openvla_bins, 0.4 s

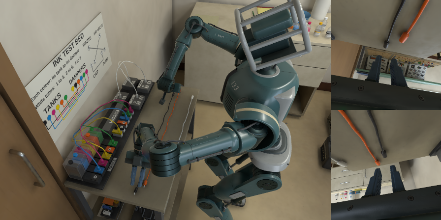R 44 -117 1428, 22 1 98, -96 -17 21, 20. L -114 288 1033, -17 99 2, 96 17 -22, 20. Base. Camera 986, -3 -71 -71

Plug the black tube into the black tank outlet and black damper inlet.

127 148 148 128 128 128 39 125 147 148 128 128 128 39 128 128 128
